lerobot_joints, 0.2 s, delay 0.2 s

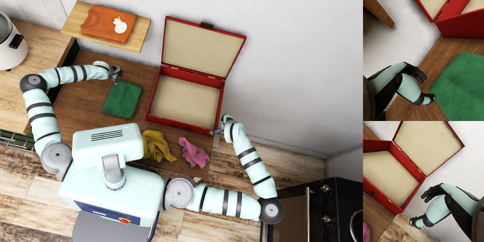R joints 118 115 -101 132 -118 70 -153, 426 -360 1041, 0 0 -100, 100 0 0, 52, tips 13 7 105, 18 72 105, 3 72 105. L joints 95 64 -98 92 82 -48 65, 613 224 885, -4 1 -100, -98 17 4, 39, tips 13 -13 104, 18 -65 105, 3 -65 105. Torso joints 211. Base. Camera -37 -148 2036, 40 -2 -92, 23 -97 12
{"right_j1.pos": 118.0, "right_j2.pos": 115.3, "right_j3.pos": -101.0, "right_j4.pos": 132.3, "right_j5.pos": -117.9, "right_j6.pos": 69.5, "right_j7.pos": -153.2, "right_grip.pos": 65, "right_thumb_x.pos": 12.5, "right_thumb_y.pos": 6.9, "right_thumb_z.pos": 104.6, "right_index_x.pos": 18.0, "right_index_y.pos": 72.1, "right_index_z.pos": 105.3, "right_middle_x.pos": 3.0, "right_middle_y.pos": 71.8, "right_middle_z.pos": 105.4, "left_j1.pos": 94.5, "left_j2.pos": 64.1, "left_j3.pos": -97.7, "left_j4.pos": 92.1, "left_j5.pos": 81.8, "left_j6.pos": -47.8, "left_j7.pos": 65.3, "left_grip.pos": 49, "left_thumb_x.pos": 12.6, "left_thumb_y.pos": -13.4, "left_thumb_z.pos": 104.1, "left_index_x.pos": 18.0, "left_index_y.pos": -65.2, "left_index_z.pos": 105.4, "left_middle_x.pos": 3.2, "left_middle_y.pos": -65.4, "left_middle_z.pos": 105.3, "t1.pos": 211.2, "forward.pos": 0.0, "left.pos": 0.0, "turn_left.pos": 0.0}

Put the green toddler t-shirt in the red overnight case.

{"right_j1.pos": 118.1, "right_j2.pos": 115.0, "right_j3.pos": -100.9, "right_j4.pos": 132.5, "right_j5.pos": -118.1, "right_j6.pos": 69.7, "right_j7.pos": -153.0, "right_grip.pos": 65, "right_thumb_x.pos": 12.6, "right_thumb_y.pos": 7.5, "right_thumb_z.pos": 104.5, "right_index_x.pos": 18.0, "right_index_y.pos": 72.3, "right_index_z.pos": 105.3, "right_middle_x.pos": 3.0, "right_middle_y.pos": 72.0, "right_middle_z.pos": 105.5, "left_j1.pos": 94.4, "left_j2.pos": 64.4, "left_j3.pos": -97.7, "left_j4.pos": 92.1, "left_j5.pos": 81.8, "left_j6.pos": -47.7, "left_j7.pos": 65.1, "left_grip.pos": 49, "left_thumb_x.pos": 12.2, "left_thumb_y.pos": -14.0, "left_thumb_z.pos": 104.1, "left_index_x.pos": 18.0, "left_index_y.pos": -64.9, "left_index_z.pos": 105.4, "left_middle_x.pos": 3.3, "left_middle_y.pos": -65.0, "left_middle_z.pos": 105.2, "t1.pos": 211.2, "forward.pos": -0.1, "left.pos": -0.4, "turn_left.pos": 0.0}
